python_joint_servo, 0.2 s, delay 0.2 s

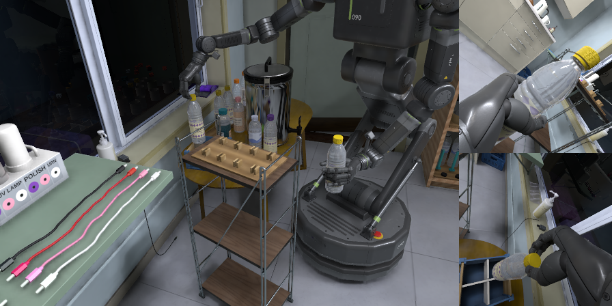R joints 13 57 -6 77 63 -53 -10, 474 -541 782, -1 0 -100, 100 0 -1, 22, tips 16 28 124, 24 64 125, 7 66 126, -10 43 56, -22 41 51. L joints -14 -1 -27 50 24 60 66, 291 47 612, 74 -67 -1, -67 -74 -3, 27, tips 16 -21 124, 24 -75 128, 4 -51 115, -12 -51 117, -28 -91 108. Torso joints 291. Base. Camera 1127 658 1278, -49 -71 -51, -80 60 -6
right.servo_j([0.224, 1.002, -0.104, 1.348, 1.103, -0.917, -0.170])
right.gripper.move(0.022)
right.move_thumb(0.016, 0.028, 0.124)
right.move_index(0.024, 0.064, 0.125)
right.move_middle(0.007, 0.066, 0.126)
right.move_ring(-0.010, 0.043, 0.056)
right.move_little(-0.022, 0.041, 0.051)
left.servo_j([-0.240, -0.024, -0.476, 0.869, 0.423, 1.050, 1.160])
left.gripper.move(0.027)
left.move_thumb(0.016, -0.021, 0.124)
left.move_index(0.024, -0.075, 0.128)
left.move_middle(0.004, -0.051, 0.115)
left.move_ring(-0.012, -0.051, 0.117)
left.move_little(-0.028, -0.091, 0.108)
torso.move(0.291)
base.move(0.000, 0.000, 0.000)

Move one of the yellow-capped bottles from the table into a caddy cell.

right.servo_j([0.290, 0.969, -0.146, 1.330, 1.093, -0.936, -0.202])
right.gripper.move(0.007)
right.move_thumb(0.017, 0.060, 0.111)
right.move_index(0.021, 0.050, 0.120)
right.move_middle(0.005, 0.048, 0.118)
right.move_little(-0.021, 0.041, 0.052)
left.servo_j([-0.245, -0.022, -0.474, 0.880, 0.423, 1.040, 1.154])
left.gripper.move(0.012)
left.move_thumb(0.017, -0.030, 0.124)
left.move_index(0.024, -0.072, 0.128)
left.move_middle(0.005, -0.049, 0.113)
left.move_ring(-0.012, -0.048, 0.115)
left.move_little(-0.027, -0.092, 0.108)
